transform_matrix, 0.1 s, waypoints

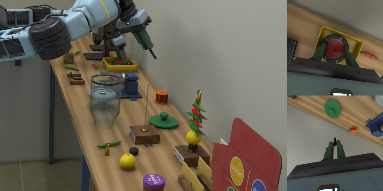R 666 -267 265, 58 0 -82, -49 80 -34, 12. L 745 348 43, 37 4 -93, 13 -99 1, 59. Base. Camera 189 -1761 643, 29 90 -33, 96 -28 8
right matrix: -0.656 -0.485 0.578 0.666 -0.594 0.804 0.001 -0.267 -0.465 -0.342 -0.816 0.265; gripper: 0.012
left matrix: 0.919 0.131 0.371 0.745 0.124 -0.991 0.043 0.348 0.374 0.007 -0.928 0.043; gripper: 0.059
base: 0.000 0.000 0.000

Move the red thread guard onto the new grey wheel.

right matrix: -0.658 -0.487 0.574 0.666 -0.594 0.804 0.001 -0.266 -0.462 -0.341 -0.819 0.266; gripper: 0.009
left matrix: 0.919 0.142 0.367 0.745 0.136 -0.990 0.043 0.347 0.369 0.011 -0.929 0.052; gripper: 0.054
